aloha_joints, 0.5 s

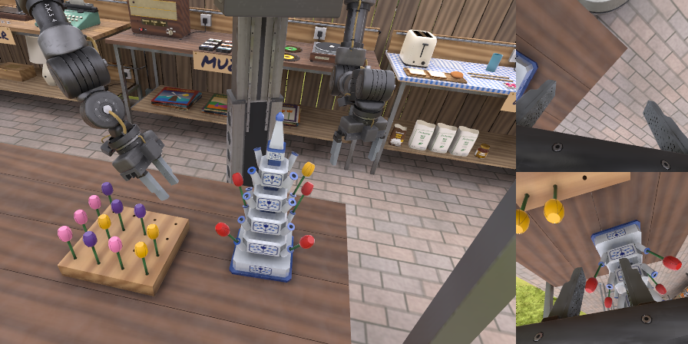R joints 72 63 -116 94 -23 11 57, 474 -374 225, 21 50 -84, -89 46 5, 43. L joints 10 -3 -20 104 0 -114 20, 440 125 223, 0 0 -100, 0 100 0, 110. Torso joints 934. Camera 1062 -361 691, -76 26 -59, 27 96 7
[0.170, -0.061, -0.346, 1.812, 0.002, -1.992, 0.349, 1.00, 1.254, 1.103, -2.018, 1.632, -0.398, 0.184, 0.988, 0.39, 0.934]

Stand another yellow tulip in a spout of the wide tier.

[0.168, -0.060, -0.346, 1.814, 0.002, -1.991, 0.349, 1.00, 1.058, 1.016, -2.020, 1.276, -0.122, 0.404, 0.919, 0.39, 0.934]
